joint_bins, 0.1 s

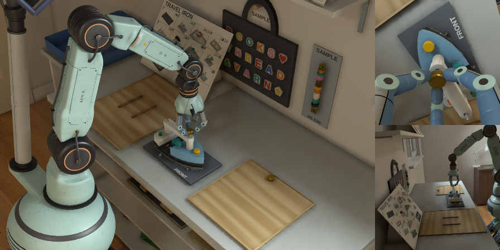R joints 13 2 119 2 48 -134, 361 -87 152, 2 -2 -100, -50 87 -3, 20, tips 0 -18 146, 16 9 146, -16 9 146. Torso joints 245. Base. Camera -560 -1107 1261, 52 58 -62, 75 -66 0

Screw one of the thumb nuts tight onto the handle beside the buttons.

128 128 129 128 127 128 10 128 128 128 128 128 128 128 128 128 128 128 128 128
